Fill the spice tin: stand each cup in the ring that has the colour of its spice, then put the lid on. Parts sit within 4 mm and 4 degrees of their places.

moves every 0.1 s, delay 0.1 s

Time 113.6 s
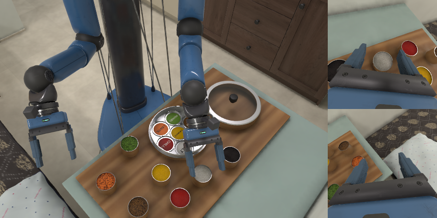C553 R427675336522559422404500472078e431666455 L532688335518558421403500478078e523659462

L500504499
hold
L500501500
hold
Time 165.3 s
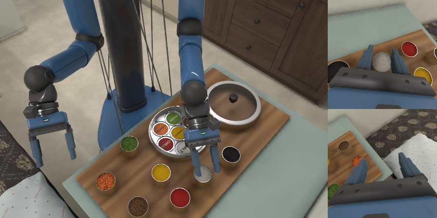C553 R427675336522559422404500472078e431666455 L532687335518557420403500478045e523659461

L498489508
L499501506
L500504503
hold
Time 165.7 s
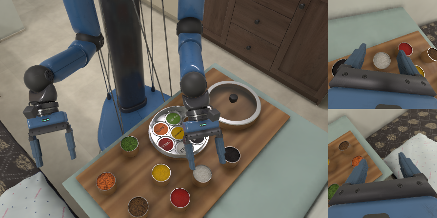C553 R427675336522559422404500472078e431666455 L531682338518558420403500478078e523660463

hold
hold
L501506498
L501513495
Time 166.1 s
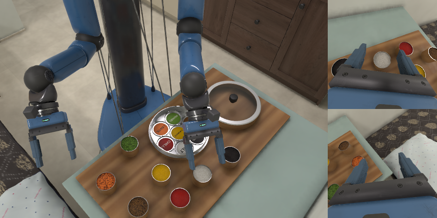C553 R427675336522559422404500472078e431666455 L531683338518557420403500478078e523660464

L501514494
L501512494
L501509495
L501506497500500500467
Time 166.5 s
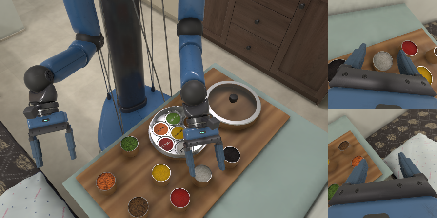C553 R427675336522559422404500472078e431666455 L532689335518558420403500478078e523659462

L500503499
L500502500
hold
hold
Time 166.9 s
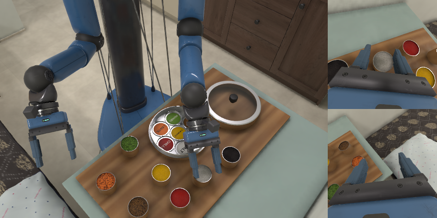C553 R427675336522559422404500472078e431666455 L532690334518558420403500478050e523659461

L500500500
hold
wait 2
L500492500
L500484501500500500533
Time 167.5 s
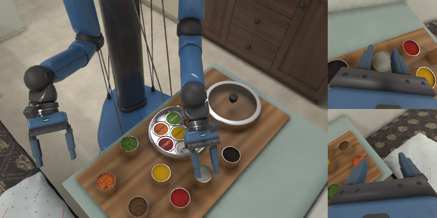C553 R427675336522559422404500472078e431666455 L532690334518558420403500478045e523659461

L499478505
L498478508
L498489508
L499501506
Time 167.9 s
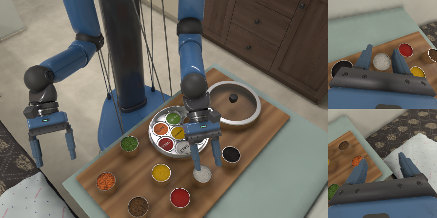C553 R427675336522559422404500472078e431666455 L531681337518558420403500478057e523659462

L500504503
hold
hold
hold
hold
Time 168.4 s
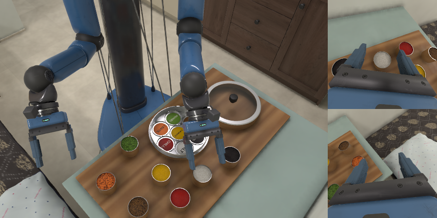C553 R427675336522559422404500472078e431666455 L531683338518558420403500478078e523660464

hold
L500506497
L501513494
L501514494
L501512494
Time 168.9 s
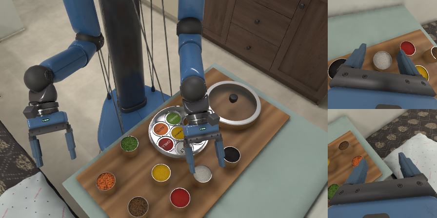C553 R427675336522559422404500472078e431666455 L531686336518558420403500478078e523659463

L501509496
L500506498500500500467
L500503499
L500502499
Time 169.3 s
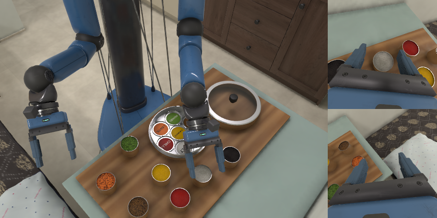C553 R427675336522559422404500472078e431666455 L532690335518558420403500478078e523659461

hold
hold
hold
hold
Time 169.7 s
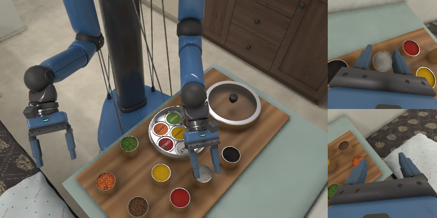C553 R427675336522559422404500472078e431666455 L532690334518558420403500478045e523659461

hold
hold
L500492500
L500484501500500500533
L499478504
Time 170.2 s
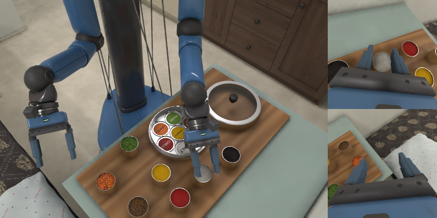C553 R427675336522559422404500472078e431666455 L532688334518558420403500478045e523659461

L498478508
L498489508
L499502506
L500504503
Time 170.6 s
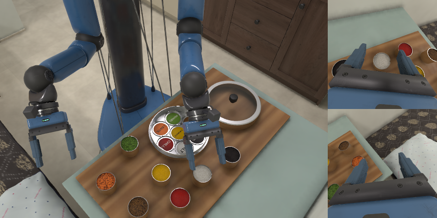C553 R427675336522559422404500472078e431666455 L531682337518558420403500478078e523659463

hold
hold
L501507498
L501513495
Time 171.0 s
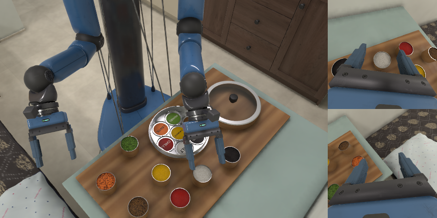C553 R427675336522559422404500472078e431666455 L531683338518558420403500478078e523660464

L501514494
L501512494
L501509495
L501506497500500500467
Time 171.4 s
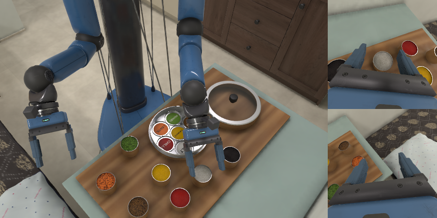C553 R427675336522559422404500472078e431666455 L532689335518558420403500478078e523659462

L500503499
L500502500
L500501500
hold
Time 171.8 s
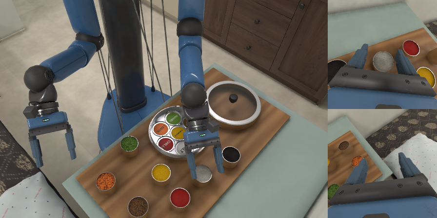C553 R427675336522559422404500472078e431666455 L532690334518558420403500478063e523659461

hold
hold
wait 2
L500492500
L500484501500500500533
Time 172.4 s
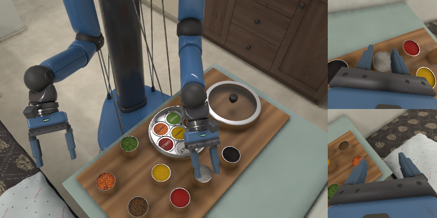C553 R427675336522559422404500472078e431666455 L532690334518558420403500478045e523659461

L499478505
L498478508
L498489508
L499501506
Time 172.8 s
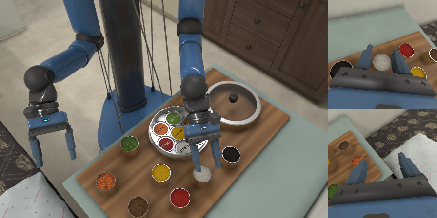C553 R427675336522559422404500472078e431666455 L531682336518558420403500478056e523659462

L500504503
hold
hold
hold
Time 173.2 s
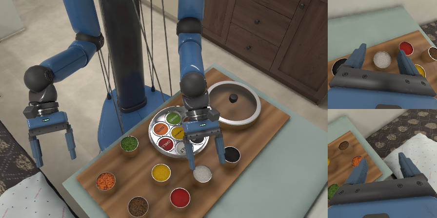C553 R427675336522559422404500472078e431666455 L531682338518558420403500478078e523660464

L500506497
L501513495
L501515494
L501512494
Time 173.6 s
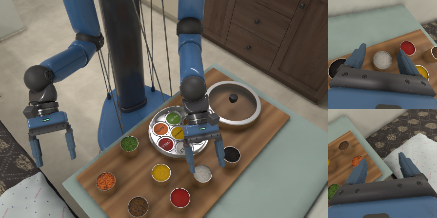C553 R427675336522559422404500472078e431666455 L531685337518558420403500478078e523659463

L501509496
L501506498500500500467
L500503499
L500502499
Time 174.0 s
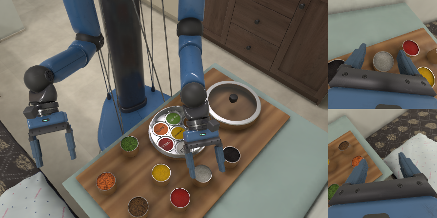C553 R427675336522559422404500472078e431666455 L532690335518558420403500478078e523659461

hold
hold
hold
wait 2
L500492500
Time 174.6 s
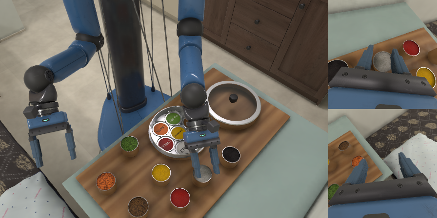C553 R427675336522559422404500472078e431666455 L532690334518558420403500478045e523659461

L500484501500500500533
L499478504
L498478508
L498489508
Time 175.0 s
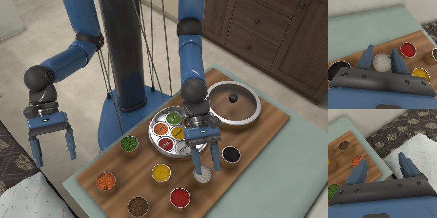C553 R427675336522559422404500472078e431666455 L532684335518558420403500478045e523659461

L499501506
L500504503
hold
hold
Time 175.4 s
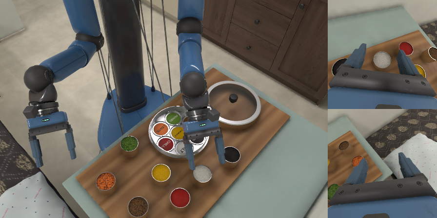C553 R427675336522559422404500472078e431666455 L531682338518558420403500478078e523660464

hold
L500506498
L501512495
L502514494
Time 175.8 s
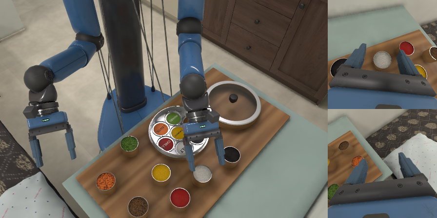C553 R427675336522559422404500472078e431666455 L531685337518558420403500478078e523660463

L501513494
L500509496
L500506497500500500467
hold
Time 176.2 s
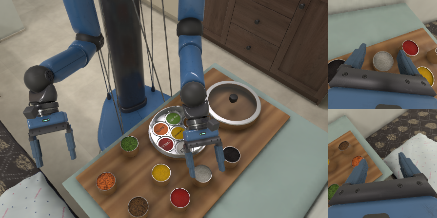C553 R427675336522559422404500472078e431666455 L532689335518558420403500478078e523659462

L501502500
hold
L500501500
hold
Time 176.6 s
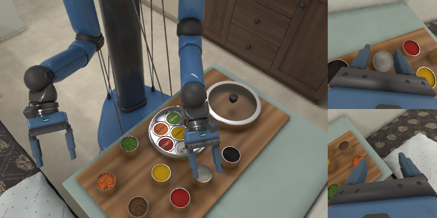C553 R427675336522559422404500472078e431666455 L532690335518558420403500478053e523659461

hold
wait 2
L500492500
L500484501500500500533
L499478504
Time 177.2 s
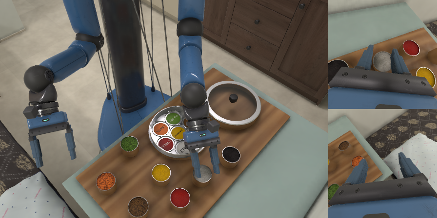C553 R427675336522559422404500472078e431666455 L532689334518558420403500478045e523659461

L498478508
L498489508
L499501506
L500504503
